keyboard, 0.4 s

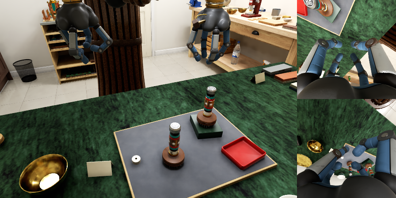R -230 243 636, 0 100 0, 100 0 2, 15, tips 0 0 179, 34 0 132, 0 34 132, -34 0 132. L 223 281 721, 0 100 0, -100 0 -2, 45, tips 0 33 179, 32 0 179, 0 -32 179, -32 0 179. Base. Camera 527, -2 55 83, 100 3 0

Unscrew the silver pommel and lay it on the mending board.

R> d1 L> d1 B 38 73 -2.3
